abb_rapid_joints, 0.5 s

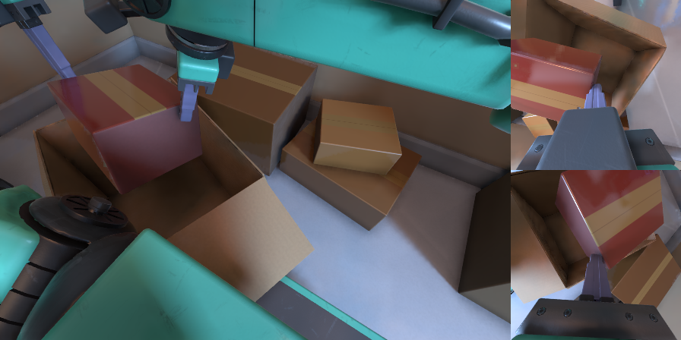R joints 125 -15 -83 81 120 -68 147, 297 280 458, 0 41 -91, 74 62 28, 0. L joints 25 133 -28 90 139 -100 169, 256 509 455, -5 -21 -98, -12 97 -20, 0. Torso joints 78. Head 32 54. Camera 113 40 700, 49 30 -82, 52 -85 0
T_ROB_R: MoveAbsJ [124.8,-14.6,-82.9,81.4,119.6,-68.3,146.9], vmax, fine, tool0;
T_ROB_R: g_MoveTo 0.0;
T_ROB_L: MoveAbsJ [25.4,133.2,-28.3,90.1,138.9,-100.3,168.8], vmax, fine, tool0;
T_ROB_L: g_MoveTo 0.0;
Set_torso [77.9];
Set_head [31.6,54.4];

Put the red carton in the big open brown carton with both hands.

T_ROB_R: MoveAbsJ [121.3,-16.2,-89.4,87.1,118.8,-58.5,150.0], vmax, fine, tool0;
T_ROB_L: MoveAbsJ [29.0,134.2,-38.9,102.0,136.6,-89.8,170.6], vmax, fine, tool0;
T_ROB_L: g_MoveTo 0.1;
